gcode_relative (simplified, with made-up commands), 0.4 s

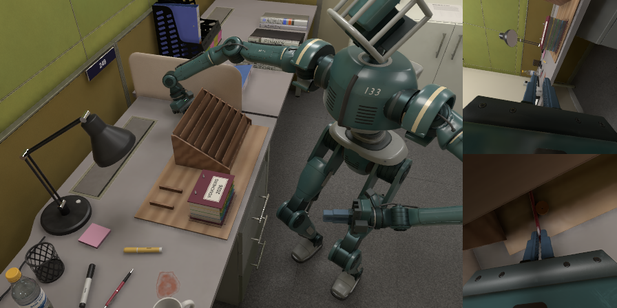R 296 -629 30, -12 42 -90, 96 29 1, 6. L 377 139 130, 64 -77 -8, -5 7 -100, 13. Base. Camera 1077 487 1047, -50 -55 -67, -73 68 -2

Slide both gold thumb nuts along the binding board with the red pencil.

T1 G91 G1 X20.3 Y7.7 Z0.2 A-0.6 B2.5 C-12.3 S5.9
